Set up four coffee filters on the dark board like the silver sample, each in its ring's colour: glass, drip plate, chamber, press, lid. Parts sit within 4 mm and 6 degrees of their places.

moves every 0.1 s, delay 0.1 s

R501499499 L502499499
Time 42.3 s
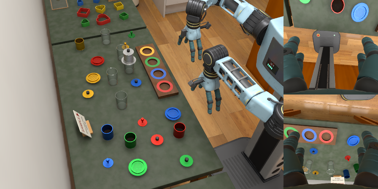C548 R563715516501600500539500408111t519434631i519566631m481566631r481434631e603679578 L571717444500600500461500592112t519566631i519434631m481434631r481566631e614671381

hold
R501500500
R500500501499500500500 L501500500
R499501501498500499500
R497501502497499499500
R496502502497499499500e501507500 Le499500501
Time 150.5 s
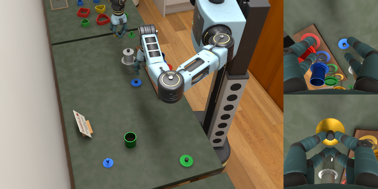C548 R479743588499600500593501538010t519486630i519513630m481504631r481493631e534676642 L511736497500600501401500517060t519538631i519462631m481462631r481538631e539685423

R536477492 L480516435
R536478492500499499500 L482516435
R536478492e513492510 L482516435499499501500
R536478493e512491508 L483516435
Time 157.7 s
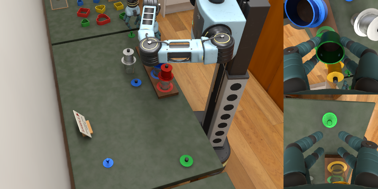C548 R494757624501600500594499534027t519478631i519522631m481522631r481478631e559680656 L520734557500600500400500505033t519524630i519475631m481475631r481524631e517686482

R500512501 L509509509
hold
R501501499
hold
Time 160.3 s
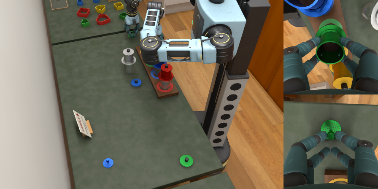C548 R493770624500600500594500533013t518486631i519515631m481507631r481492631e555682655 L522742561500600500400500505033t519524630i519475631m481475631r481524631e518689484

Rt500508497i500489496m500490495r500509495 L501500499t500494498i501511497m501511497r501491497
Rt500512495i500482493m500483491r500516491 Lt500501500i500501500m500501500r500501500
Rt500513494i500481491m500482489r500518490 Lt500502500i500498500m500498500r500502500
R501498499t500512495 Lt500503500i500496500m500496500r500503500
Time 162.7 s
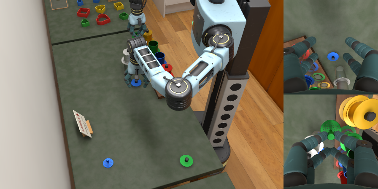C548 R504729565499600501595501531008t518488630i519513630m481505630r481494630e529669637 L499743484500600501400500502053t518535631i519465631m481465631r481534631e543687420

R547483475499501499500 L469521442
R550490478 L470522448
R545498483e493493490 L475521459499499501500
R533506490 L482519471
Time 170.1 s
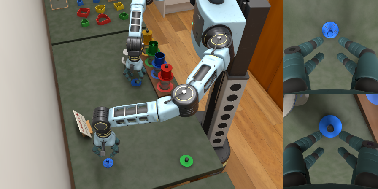C548 R498764519500600500595500467030t519477631i519523631m481523631r481477631e511685591 L471761409500600500400500500027t518522631i519479631m481478631r481522631e546691418

R501521501 L502519501
R501525501i500496500 L502523501t500495500i500504500r500496500
R501522502t500505500i500496500m500495500r500504500 L502521501t500495500i500504500m500505500r500496500
R501515501i500496500m500495500 L501514501t500495500i500504500m500505500r500496500
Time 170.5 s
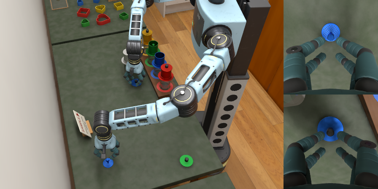C548 R498771519500600500595500467020t519483631i519519631m481518631r481482631e512688590 L471768409500600500400500500017t518516631i519483631m481483631r481517631e545693419

R501509501t500505500i500496500m500495500r500504500 L502508501t500495500i500504500m500505500r500496500
R501504501t500505500i500496500m500495500r500504500 Lt500495500i500504500m500505500r500496500
Rt500502500i500496500m500495500 Lt501500500i500499500m500505500r500496500
Rt500499500i500501500m500495500r500504501 L501500501m500505500r500496500
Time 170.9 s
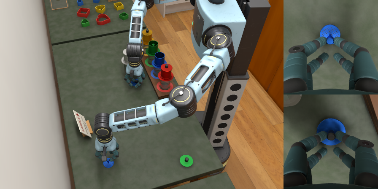C548 R498773519500600500595500467013t518487631i519516631m481512631r481486631e512690589 L471770409500600500400500500011t518512632i519485631m481489631r481513631e545694420

Rm500495500r500504501 Lt500501499m500505500r500496500
Rm500495500r500504500 Lm500505500r500496501
Rm500495500r500505500 Lr500496500
Rr500505500 Lr500495500
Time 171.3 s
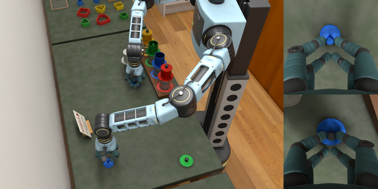C548 R498773519500600500595500467014t518486631i519517631m481506631r481490631e512690589 L471770409500600500400500500013t519513631i519484631m481494631r481509631e544694420

Rr500505500 Lt500498499i500505499m500504498r500496498
Rt500503499i500496499m500496498r500504498 L501498501t500493497i500512495m500512494r500489494
Rt500508497i500488496m500488494r500511494 L501497501t500498501i500502501m500502500r500497500
Rt500512495i500482493m500482490r500517490 L503492505t500497499i500505498m500507497r500492497
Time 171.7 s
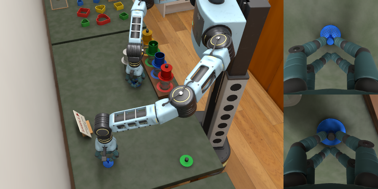C548 R498773519500600500595500467012t518487630i519515631m481505631r481493631e512690589 L471770409500600500400500500010t518512630i519486631m481495631r481507631e545694420

R501498501t500512495i500482492m500481489r500518490 L507484513t500492497i500513495m500514493r500485493
R501492501i500482492 L513477526500499500500t500489494i500519491m500520488r500480489
R501481501 L519472541500498500500e519485484
R502467502m500482490 L525471553500497499500t500489495m500520489e520485485
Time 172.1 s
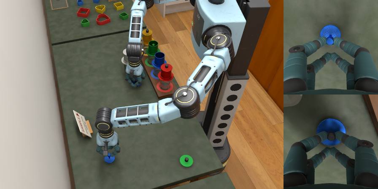C548 R498771519500600500595500467010t518488630i519514630m481504630r481494630e512688590 L474764416499600500400499499008t519511630i519486630m481495631r481506631e549691416

R502454503 L528471560500497499500i500518492e517487488
R503444505 L530473563501497499500t500490496e514490491
R504440507500499500500 L529474564501497499500
R506439510 L530476564501497499500
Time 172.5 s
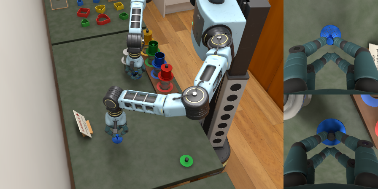C548 R499754520500600500595500468010t518488630i519514630m481504630r481494630e511680594 L482755436499600500400499495008t519511630i519487630m481496631r481506631e555687412

R507439514 L530477565501497499500
R508441520 L530477565501497499500
R510444527501499500500 L530478565500497499500
R510452536 L530478565500496499500
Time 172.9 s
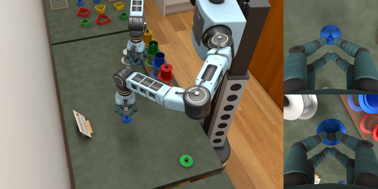C548 R501735526500600500595500468010t518488630i519514630m481504630r481494630e512670602 L492748457499600500400499492008t519511630i519487630m481496631r481506631e554686412

R510463546e514480544 L530479566
R506477554500499499500 L529479566501497500500
R502493559500499499500 L529479566501497500500e470499520
R495507559 L530479566501496499500e466498525
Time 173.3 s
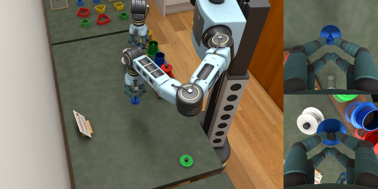C548 R503725542499600499595500470010t518488630i519514630m481504630r481494630e517666618 L501741478499600500401499488008t519511630i519487630m481496631r481506631e547686417

R489518557501499499500 L530480566500496499500
R483525553 L530480565500497499500
R478531549501499500500 L530480565500497500500
R475535544 L530481565501497500500
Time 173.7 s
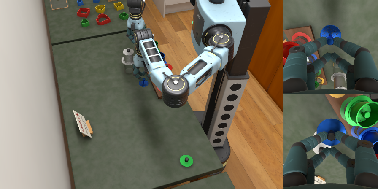C548 R498732560500600500596499471010t518488630i519514630m481504630r481494630e525670631 L511734500499600499401499484008t519511630i519487630m481496631r481506631e534686428

R472539539501499500500 L530482565501497499500
R472543533 L530483565501497499500
R472547528501499501500 L530483565501497499500
R475550521500499501500 L529486563501496500500
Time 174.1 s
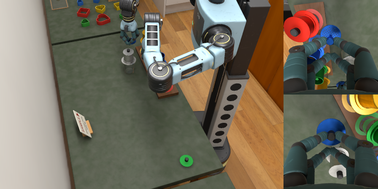C548 R488746572501600500596499471010t518488630i519514630m481504630r481494630e527676636 L520729521500600499402500480008t519511630i519487630m481496631r481506631e522685446

R480552515500499501500 L528488559501496500500
R486547509500499501500e494515492 L524494549
R493538505e495512493 L518500535501498500500
R497524501 L511503521
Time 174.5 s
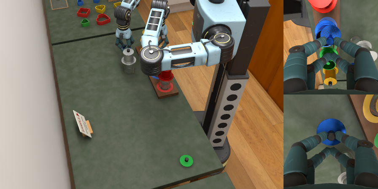C548 R483762576501600500596499473010t518488630i519514630m481504630r481494630e526682634 L528726539500600499403500477008t519511630i519487630m481496631r481506631e517683465

R499512499 L506503510501499500500
hold
R501501499
hold
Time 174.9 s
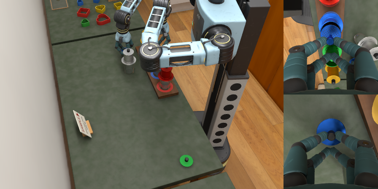C548 R482765576500600500596500473010t518488630i519514630m481504630r481494630e526683633 L529727542500600500403500476008t519511630i519487630m481496631r481506631e517684467

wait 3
R501499498 L501500498
L501500496
R501500497
R501500498 L501500497
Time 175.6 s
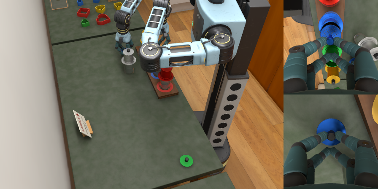C548 R482766576500600500596500473010t518488630i519514630m481504630r481494630e525683633 L529727541500600500403500476008t519511630i519487630m481496631r481506631e517684467

hold
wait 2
L501504500
L502509500
L502515500
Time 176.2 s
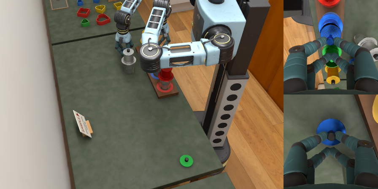C548 R482766576500600500596500473010t518488630i519514630m481504630r481494630e525683633 L529728541500600500403500476008t519511630i519487630m481496631r481506631e517685467

L501519500
L501521499
L501521499
L501517499
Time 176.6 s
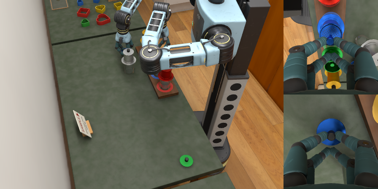C548 R482766576500600500596500473010t518488630i519514630m481504630r481494630e525683633 L529734541500600500403500476008t519511630i519487630m481496631r481506631e517687466

L501512499
hold
hold
hold
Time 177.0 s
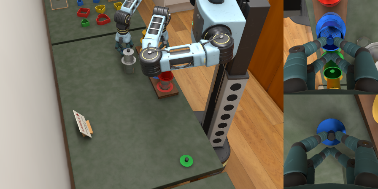C548 R482766576500600500596500473010t518488630i519514630m481504630r481494630e525683633 L529738541500600500403500476008t519511630i519487630m481496631r481506631e517689466

hold
Lt500495498i500510496m500510495r500490495
L501498499t500501500i500501500m500499500r500501500
L502496499t500502500i500498500m500498500r500502500
L502494499t500503500i500496500m500496500r500504500
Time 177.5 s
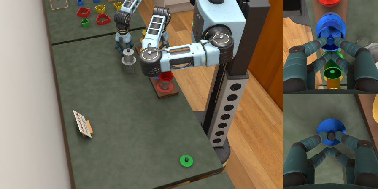C548 R482766576500600500596500473010t518488630i519514630m481504630r481494630e525683633 L529738541500600500403500476012t519513630i519485631m481494631r481508631e517689466

L502491499
L501488499t500502500
L501482499t500500501i500501500m500493500r500506500
L501479499t500500501m500493500
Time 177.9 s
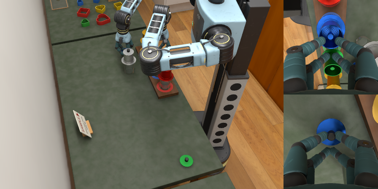C548 R482766576500600500596500473010t518488630i519514630m481504630r481494630e525683633 L529734541500600500403500476016t519515630i519483631m481490631r481512631e517687466

L501482499t500500501
Lt500501500
hold
Rt500510496i500481491
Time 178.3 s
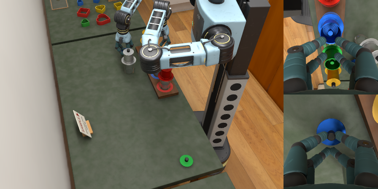C548 R482766576500600500596500473010t518488630i519514630m481504630r481494630e525683633 L529730541500600500403500476016t519516631i519484631m481484631r481516631e517685466

hold
hold
R501492499 L497496490t500507500i500493500m500493500r500507500
R502483499 L492493478
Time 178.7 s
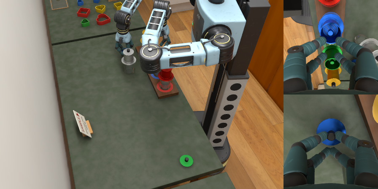C548 R482765576500600500596500473010t518488630i519514630m481504630r481494630e525683633 L529729541500600500403500476018t519517631i519483631m481483631r481517631e517685466

R503473497500499500500 L487494460m500494500r500506500
R504466495 L483499446
R507463493 L483504436
R509462491501499500500 L485509432
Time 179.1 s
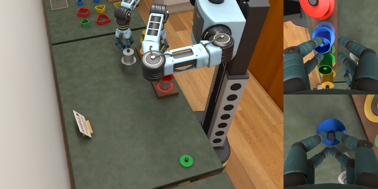C548 R483755575500600500596500473010t518488630i519514630m481504630r481494630e526680634 L523729525500600501403500476029t519523631i519477631m481477631r481523631e521685449

R513463489 L488511431
R515464486500499500500 L491513431
R518468484500499500500 L495514431
R521471481 L498515431
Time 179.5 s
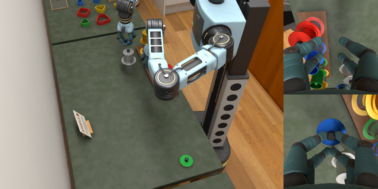C548 R487744571500600500597500474010t518488630i519514630m481504630r481494630e527675635 L520733503500600501403500476030t519523631i519477631m481477631r481523631e534686428

R523474479 L502516431499501500500e560495449
R525477477500499499500 L504516431e564490455
R526479476 L508516432
R527482476500498499500 L511517433
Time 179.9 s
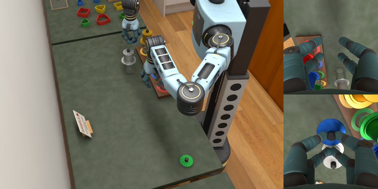C548 R495736563500600500597500475010t518488630i519514630m481504630r481494630e526672633 L520738480500600501403500477030t519523631i519477631m481477631r481523631e555684411

R528484475 L514517434
R529486475 L516517434
R529487475500499500500e491489485 L520517435
R529488474 L523518436
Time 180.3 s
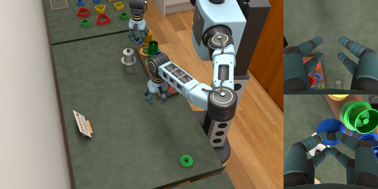C548 R504731555500600500597500477010t518488630i519514630m481504630r481494630e523669629 L525744458500600501403500477030t519523631i519477631m481477631r481523631e580679404

R529490474 L526518438
R530491474500499499500 L528518439
R529492474 L531518441
R530493474499499499500 L533518442e547484514
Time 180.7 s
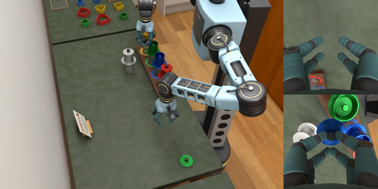C548 R514727546500600501597500477010t518488630i519514630m481504630r481494630e519666621 L534751437500600501403500477030t519523631i519477631m481477631r481523631e600672406

R530494474499499500500 L536519444499501500500
R530495474 L539520446
R530498474500499500500 L539520451
R529502475 L537520458
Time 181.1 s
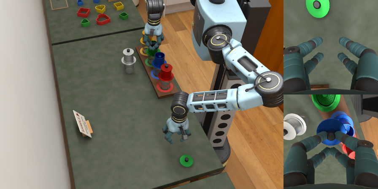C548 R524726537500600501598500478010t518488630i519514630m481504630r481494630e516664612 L546758419500600501403500478030t519523631i519477631m481477631r481523631e614667411

R522506482 L529518470
R514508489499499500500 L520515481
R507507496 L511510491
hold
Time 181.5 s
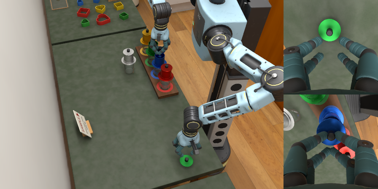C548 R529728531500600501598501479010t518488630i519514630m481504630r481494630e514665606 L554763410500600501402500478030t519523631i519477631m481477631r481523631e617665414

hold
hold
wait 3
R501500502 L500499503
R501500503
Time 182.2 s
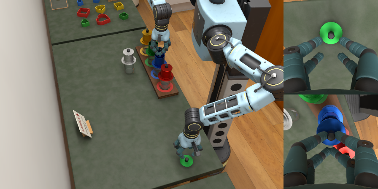C548 R529729531500600500598500480010t518488630i519514630m481504630r481494630e514665606 L554764410500600500403500478030t519523631i519477631m481477631r481523631e617665413

hold
hold
L501499501
hold
hold
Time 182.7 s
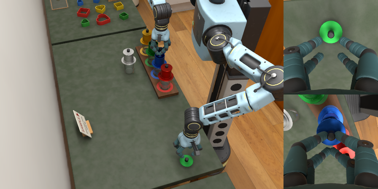C548 R529729532500600500598500480010t518488630i519514630m481504630r481494630e514665606 L554764410500600500403500478030t519523631i519477631m481477631r481523631e617665413

R500505502 L501510502t500496500i500504500m500505500r500494500
R500512503 L501520502e492509494
R500516503 L501525502t500496500i500504500m500505500
R501517502 L500521501t500496500i500504500m500505500r500494500
R501514501 L500515501t500496500i500504500m500505500r500494500
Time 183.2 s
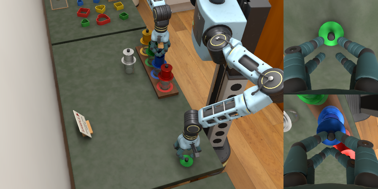C548 R529732532500600500598500480010t518488630i519514630m481504630r481494630e514667606 L554770411500600500403500478021t519519631i519481631m481482631r481517631e614667411

R501511501 L501509501t500496500i500504500m500505500r500494500
R501507502500500500500 Lt500496500i500504500m500505500r500494500
Lt500496500i500504500m500505500r500494500
Lt500501500i500499500m500505500r500494500
